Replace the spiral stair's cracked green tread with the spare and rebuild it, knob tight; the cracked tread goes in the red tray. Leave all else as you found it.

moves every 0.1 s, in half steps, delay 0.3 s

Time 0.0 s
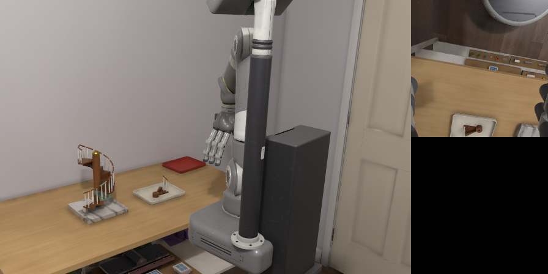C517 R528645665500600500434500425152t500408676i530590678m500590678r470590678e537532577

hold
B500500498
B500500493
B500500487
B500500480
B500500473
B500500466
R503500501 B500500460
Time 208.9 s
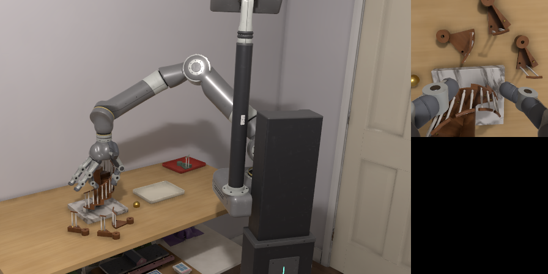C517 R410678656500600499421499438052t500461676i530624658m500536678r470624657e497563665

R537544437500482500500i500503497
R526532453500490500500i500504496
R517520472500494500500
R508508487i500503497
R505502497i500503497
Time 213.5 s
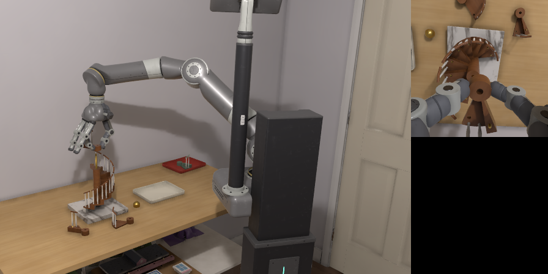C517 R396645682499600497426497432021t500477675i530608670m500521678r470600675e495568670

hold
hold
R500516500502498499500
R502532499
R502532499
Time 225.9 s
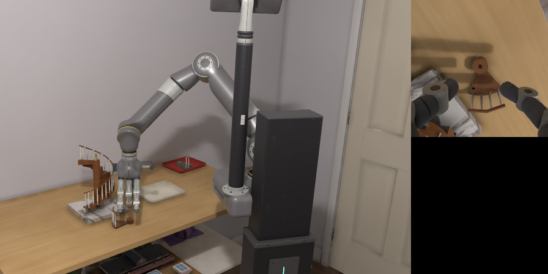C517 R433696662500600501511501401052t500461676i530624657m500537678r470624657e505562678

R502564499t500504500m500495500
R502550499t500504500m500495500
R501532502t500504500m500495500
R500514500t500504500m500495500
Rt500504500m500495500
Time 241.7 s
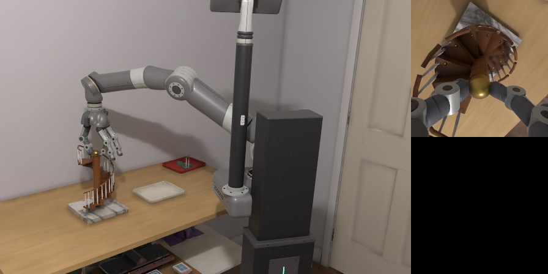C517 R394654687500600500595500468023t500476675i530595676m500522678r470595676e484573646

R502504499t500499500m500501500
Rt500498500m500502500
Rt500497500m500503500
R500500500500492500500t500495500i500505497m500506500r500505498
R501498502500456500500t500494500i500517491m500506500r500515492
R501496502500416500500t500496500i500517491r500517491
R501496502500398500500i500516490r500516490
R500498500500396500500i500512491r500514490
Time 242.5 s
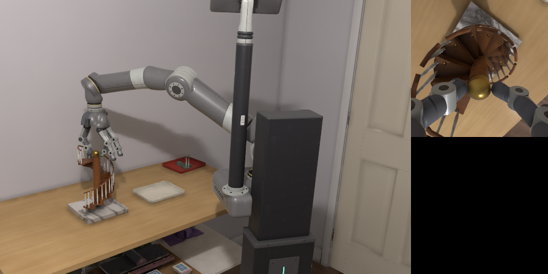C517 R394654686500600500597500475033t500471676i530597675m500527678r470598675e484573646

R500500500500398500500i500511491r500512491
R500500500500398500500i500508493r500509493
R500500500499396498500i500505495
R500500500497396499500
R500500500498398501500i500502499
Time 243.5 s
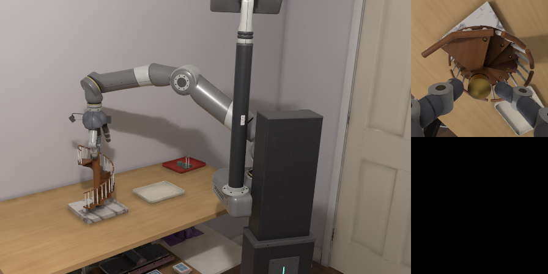C517 R394654687500600500486500599039t500468676i530625656m500530678r470624657e487571657

R502498499500398500500
R500500500500398500500
R501500502500398500500
R500500500500398500500
R500500500500400500500
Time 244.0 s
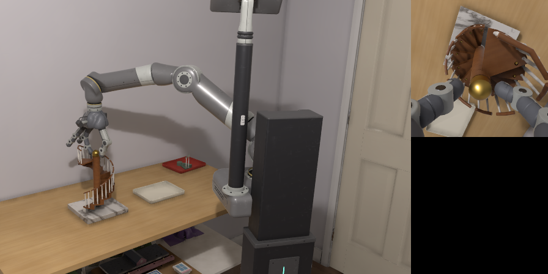C517 R394654687500600500409500542039t500468676i530625657m500530678r470624657e489571662

R500500500500402500500
R501500502502402499500
R502500499502402499500
R502500499500402500500
R500500500499402498500
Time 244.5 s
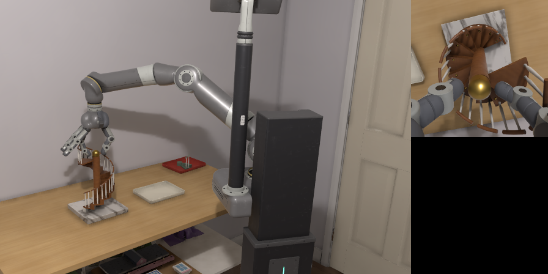C517 R394654687500600500414500449039t500468676i530625657m500530678r470624657e490572666

R501500502500402500500
R500500500500402500500
R500498500500402500500
R500500500500416500500e503510522
R500500500500452500500
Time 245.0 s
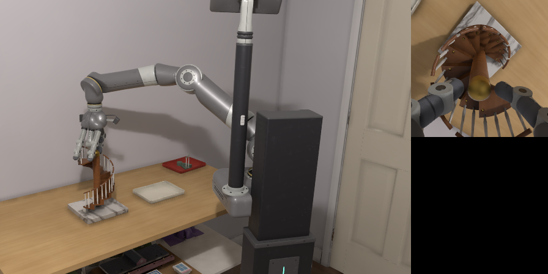C517 R394654687500600500491500400039t500468676i530625657m500530678r470624657e491573670

hold
hold
hold
Rt500505500m500495500
R498498501
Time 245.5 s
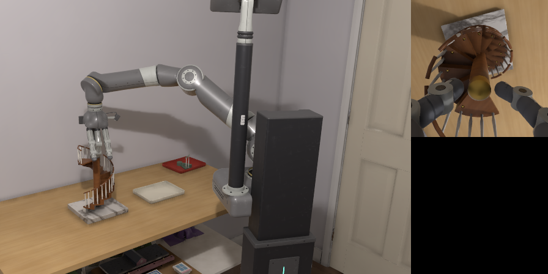C517 R394654687500600500540500408039t500468676i530625657m500530678r470624657e492574673

hold
Rt500505500m500495500
Rt500505500m500495500
Rm500499500
Rt500504499m500493498r500499500
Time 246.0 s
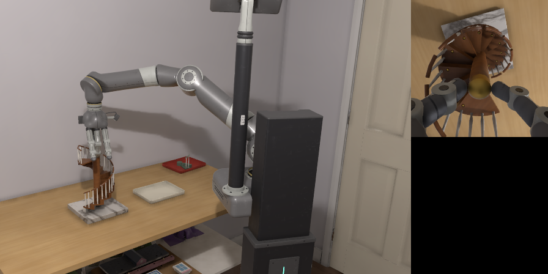C517 R394654687500600500540500408030t500472676i530625657m500525678r470624657e491575673

R502500499500508500500t500512495i500496503m500480492r500496503
R502500499500542500500t500521491i500493506m500467485r500493506e496492483
R500498500500580500500t500523490i500493506m500466483r500492506
R502498499500596500500i500492506m500466484r500492506
R502498499500598500500i500492506r500492506
R502498499500598500500i500492506r500492505
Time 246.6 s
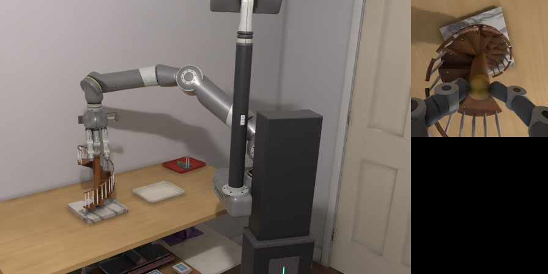C517 R394654687500600500527500404023t500475675i530621660m500522677r470621660e491574672

R502498499500600500500i500492505r500492505
R502498499500600500500i500492505r500492505
R502498499500598500500i500493504r500492505
R502498499500598500500i500493504r500492505
R502498499500598500500i500494503r500493504
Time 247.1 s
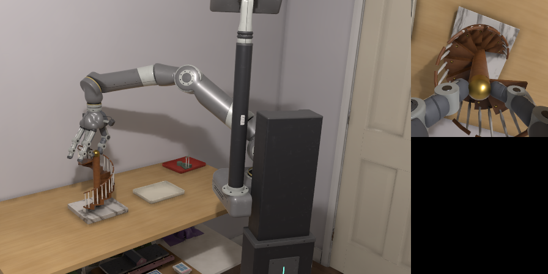C517 R394654687500600500437500422023t500476675i530610669m500522677r470608669e490573668

R502498499500598500500
R502498499500598500500i500496502
R500498500500600500500
R500498500500600500500i500496501
R502498499500602500500
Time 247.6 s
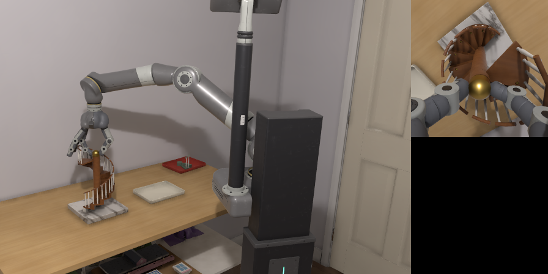C517 R394654687500600500400500505023t500476675i530599674m500522677r470598675e489572663

R500498500500604500500
R499498498500602500500
R500498500501602502500
R500498500501604502500
R500498500500604500500
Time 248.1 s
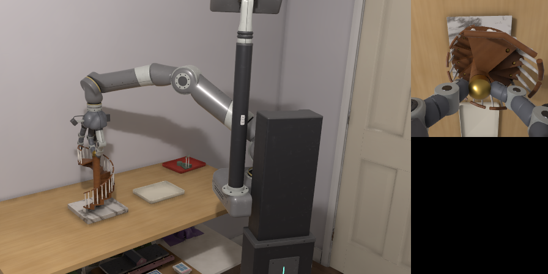C517 R394654687500600500449501586023t500476675i530595676m500522677r470597676e487572659

R500498500500604500500
R500498500500602500500
R500498500500602500500
R500498500500602500500
R500498500500604500500
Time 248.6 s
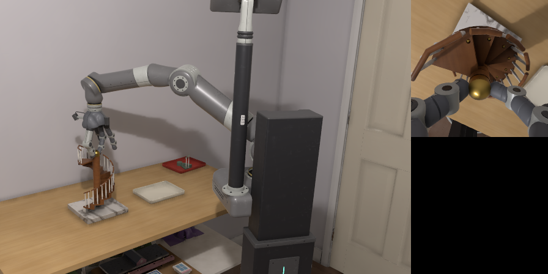C517 R394654687500600500544500590023t500476675i530595676m500522677r470597676e486571654

R500498500500604500500
R500498500500604500500
R500498500500594500500
R500498500502554499500
R500498500502516499500
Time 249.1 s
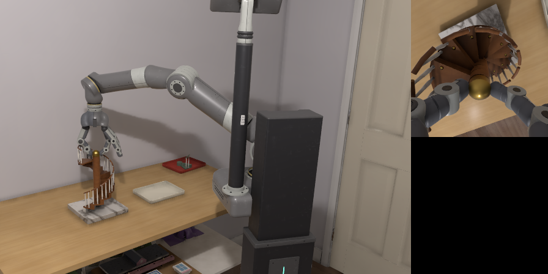C517 R394654687500600500599500512023t500476675i530595676m500522677r470597676e484572649

hold
hold
Rt500516494m500475490
Rt500505499m500492498
Rt500499500m500501500
Rt500498500m500502500
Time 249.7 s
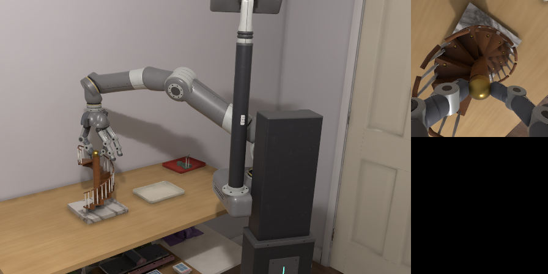C517 R394654687500600500595500468023t500476675i530595676m500522677r470597676e483574646

Rt500497500m500503500
R502500499500492500500t500496500i500502499m500504500r500502499
R502500499500456500500t500495500i500514493m500505500r500514492
R501500502500418500500i500517491r500520487
R501500502498400501500i500520488m500502500r500520486
R501498502498396501500i500517488r500514489
R500498500500396500500t500499500i500512491r500509493
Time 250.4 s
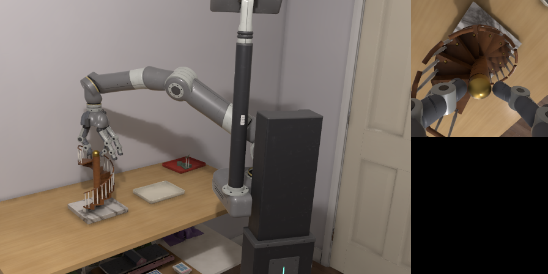C517 R394654687500600501598500483034t500471676i530599674m500528678r470601674e483573647

R500500500500396500500i500507494
R500500500500398500500r500503498
R502500499500398500500r500501499
R502498499500398500500i500501499
R501498502500396500500
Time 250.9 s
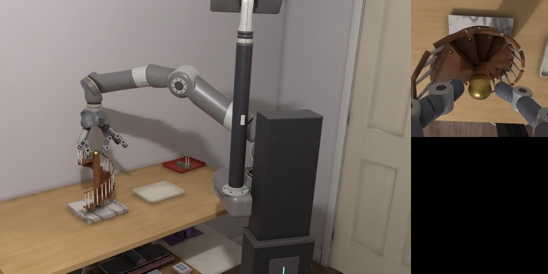C517 R394654687500600500569500573038t500468676i530623659m500530678r470623658e485572652

R501498502500396500500
R501500502500398500500r500503497
R500500500500398500500r500503497
R500500500500398500500
R500500500499398498500r500503497
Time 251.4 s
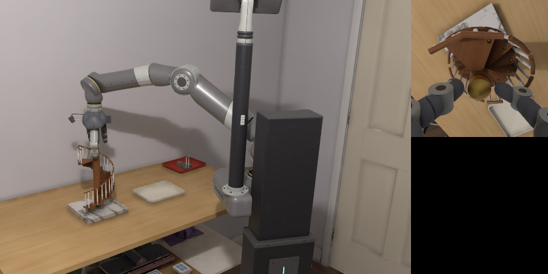C517 R394654687500600500476500597038t500468676i530624657m500530678r470620661e487571657

R502500499499400498500r500503497
R500500500500402500500r500506494
R502500499500402500500r500507494
R503500501500402500500
R500500500500402500500r500504497
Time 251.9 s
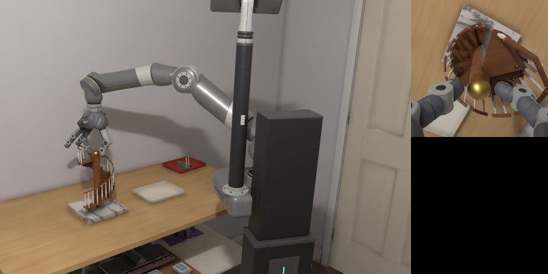C517 R394654687500600500406500534038t500468676i530624657m500530678r470618663e488572662

R500500500500402500500r500503497
R500500500500402500500
R501500502500402500500
R501498502500402500500
R500498500500402500500
